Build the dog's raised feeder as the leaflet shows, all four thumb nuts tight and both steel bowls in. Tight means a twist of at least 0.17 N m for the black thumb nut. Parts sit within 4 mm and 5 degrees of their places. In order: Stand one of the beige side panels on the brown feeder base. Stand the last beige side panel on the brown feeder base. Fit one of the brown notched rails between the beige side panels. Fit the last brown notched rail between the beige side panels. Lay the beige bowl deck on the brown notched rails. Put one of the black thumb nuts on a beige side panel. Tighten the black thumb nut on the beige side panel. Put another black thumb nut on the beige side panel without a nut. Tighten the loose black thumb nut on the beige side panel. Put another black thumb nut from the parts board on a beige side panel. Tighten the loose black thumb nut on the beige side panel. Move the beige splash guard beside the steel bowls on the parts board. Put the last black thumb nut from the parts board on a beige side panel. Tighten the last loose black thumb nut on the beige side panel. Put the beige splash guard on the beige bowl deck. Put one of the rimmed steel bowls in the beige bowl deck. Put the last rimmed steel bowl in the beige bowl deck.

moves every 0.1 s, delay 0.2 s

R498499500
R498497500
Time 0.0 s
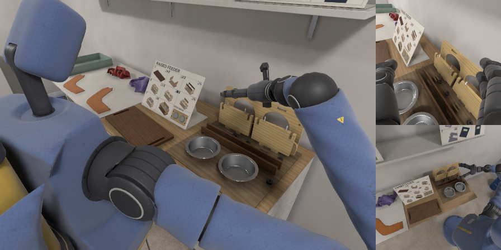C534 R559585432488542590599495515152t500408677i515590678m485590678e604616279

R498494499e499504500
R498489499e498500500
R498485500e498495500
R498481500e498491500
R498478500e499488500
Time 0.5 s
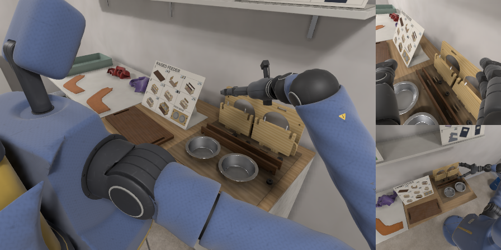C534 R559582431488542590599496515152t500408677i515590678m485590678e604614279

R499473499e499483500
R499470499e500480500
R498474500e499484500
R498477500e499486500
R498479500e498490500
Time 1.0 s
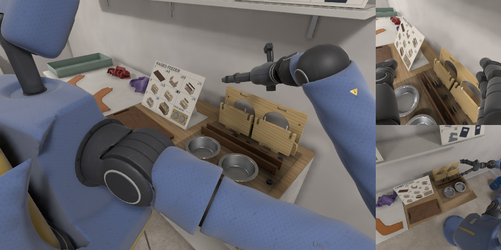C534 R559570431488542590599496515152t500408677i515590678m485590678e604602279

R499478499e498489500
R498475499e499486500
R498478500e499488500
R498480500e499490500
R499482500e498492500
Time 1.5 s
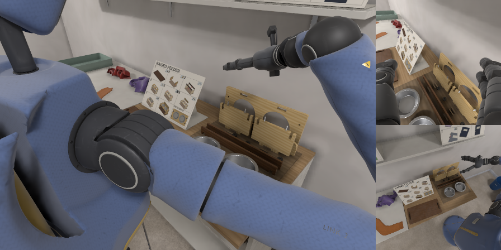C534 R559558431488542590599496515152t500408677i515590678m485590678e604590279

R498479499e498490500
R498476499e498486500
R498475500e499486500
R498477500e499487501
R498478500e499489500
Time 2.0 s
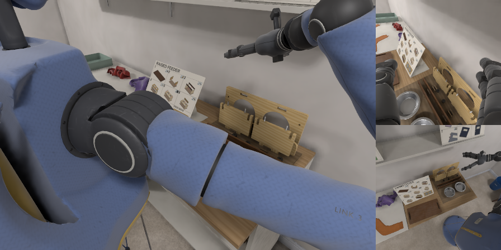C534 R559548431488542590599495515152t500408677i515590678m485590678e604580279

R498479499e498490500
R498478499e498489500
R498476499e499487500
R498479500e499489500
R498482500e498492500
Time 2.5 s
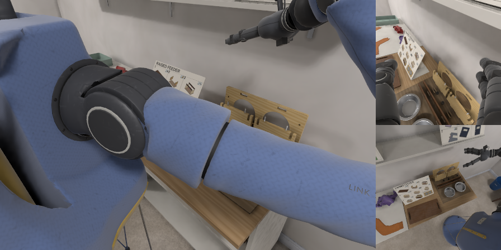C534 R559537431488542590599496515152t500408677i515590678m485590678e604569279

R498479500e498490500
R498476499e498487500
R498475499e499487500
R498478500e499489500
R498480500e499491500
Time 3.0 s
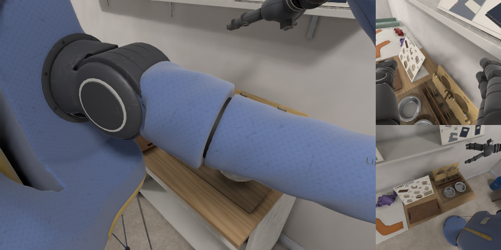C534 R559526431488542590599495515152t500408677i515590678m485590678e604558279

R498481500e498492500
R498483499e497494500
R498485499e497497500
R498490499
R498494500
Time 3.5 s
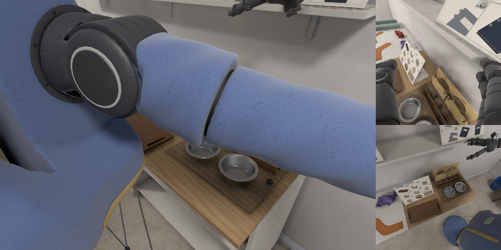C534 R559517431488542590599495515152t500408677i515590678m485590678e604548279

hold
hold
hold
hold
B498504499
B495512496
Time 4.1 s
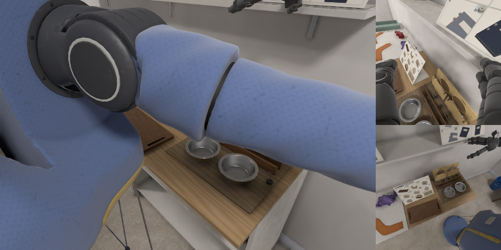C534 R559515432488542590599496515152t500408677i515590678m485590678e604546279

B491523492
B488533489
B484542486
B481549484
B478556482
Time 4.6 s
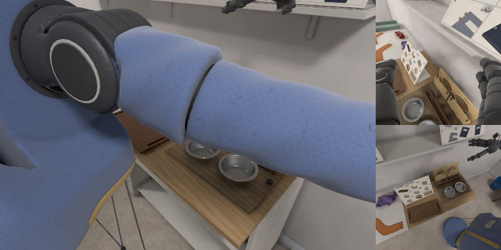C534 R551515429490542590599496513152t500408677i515590678m485590678e594544276

B477561480
B476564478
B475565478
B475563479
B477561480
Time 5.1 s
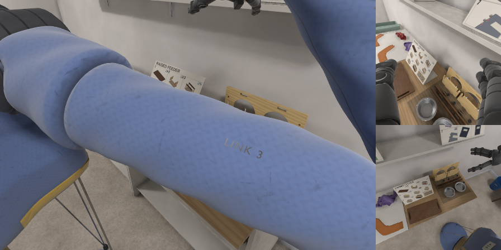C534 R525515422496542591600496506152t500408677i515590678m485590678e557545266

B479556481
B481549484
B483542486
B487533489
B491523492
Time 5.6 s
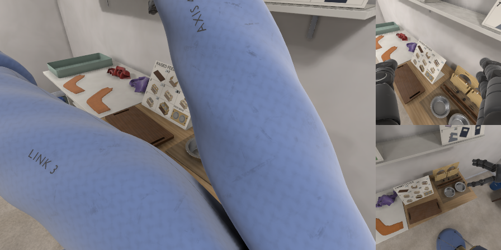C534 R498515417503542591600495499152t500408677i515590678m485590678e519546259

B495512496
hold
hold
hold
hold
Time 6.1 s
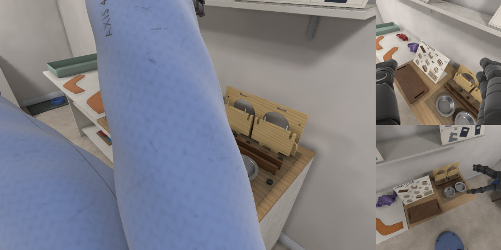C534 R489515415505542591600495497152t500408677i515590678m485590678e506547257

hold
hold
hold
hold
R498497500t500505500i500495500m500495500
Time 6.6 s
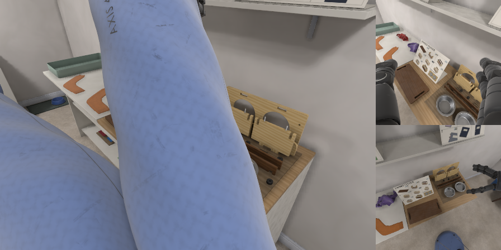C534 R489515415505542591600495497152t500408677i515590678m485590678e506545257

R497496500t500512500i500488500m500488500
R497496500
Rt500510499i500490499m500490499
Rt500507499i500489499m500489499
Rt500506500i500489500m500489500
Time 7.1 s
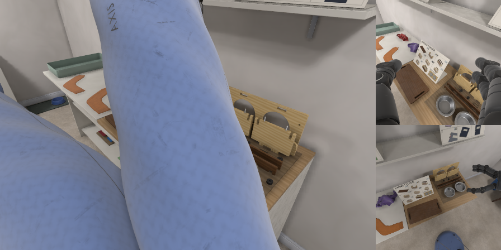C534 R489515415505542591600496497138t500419677i515579679m485579679e506545257

Rt500506500i500488500m500488500
Rt500507500i500487500m500487500
R497498500t500508500i500488500m500488500
R496497500t500508500i500488500m500488500
R496497500t500508500i500488500m500488500
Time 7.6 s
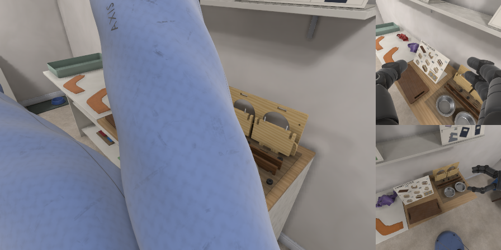C534 R489515415505542591600496497111t500429677i515563678m485563678e506545257

Rt500509500i500488500m500488500
Rt500509500i500488500m500488500
Rt500510500i500488500m500488500
Rt500510500i500488500m500488500
Rt500511500i500489500m500489500
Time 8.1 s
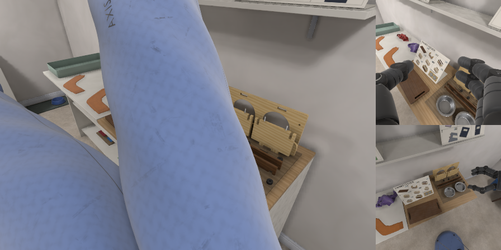C534 R488514415505542591600495497081t500442677i515545678m485545678e506544257

Rt500512500i500495500m500495500
R498499501500500501500t500512500i500496500m500496500
Rt500512500
R499499502500500502500t500502500i500497500m500497500
R499500503500501503500t500508498i500492498m500492498
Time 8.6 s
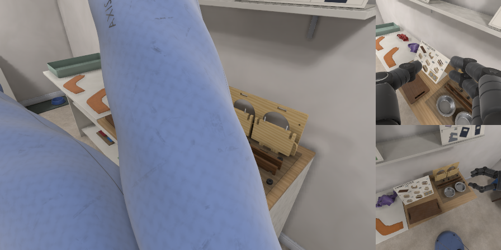C534 R488514416505542591600496497051t500459677i515532678m485532678e506544257

R499500503500501503500t500501500i500499500m500499500e501512505
R499500503500501503500t500510498i500495499m500495499
R499500504501500504500t500501501i500504501m500504501
R499501505501500505500
R500501506500501505500t500498501e501512504
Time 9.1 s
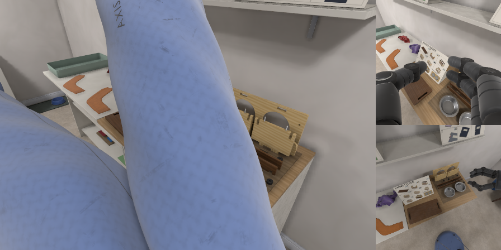C534 R489515417504542591600501496037t500467676i515527677m485527677e507544258

R500501506500501505500e501511505
R500501507500501506500e502513507
R500502507500501507500e501513505
R500502508500501507500e502513507
R500503508500501507500e501513506
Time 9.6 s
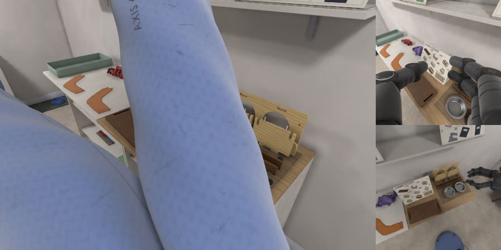C534 R490516420500542591599511495039t500468677i515530678m485530678e508545260

R500503509500501508500e502514508
R501503510500502508500e502513507
R501503511500502508500e503513509
R500504511500502509500e502513508
R500505512500501510500e502515509
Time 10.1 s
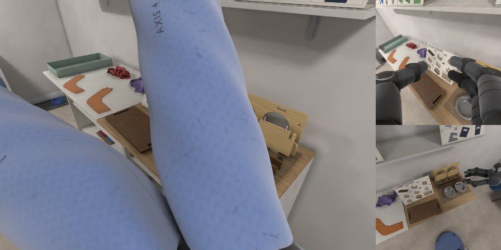C534 R491519425496542591596525492040t500468677i515530678m485530678e509546262

R501505512500501510500e502515510
R501505513500502510500e502514509
R501506513499502510500e503513510
R501506514499502510500e504513513
R501506515499502510500e504513512
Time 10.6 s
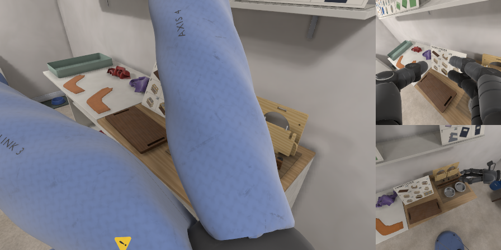C534 R492522431491541591590542489040t500468677i515530678m485530678e511548266

R500507515499502511500e503512511
R500508516499503512500e503511512
R501508516499503511500
R501508517498502511500
R501509517498502512500e503504509
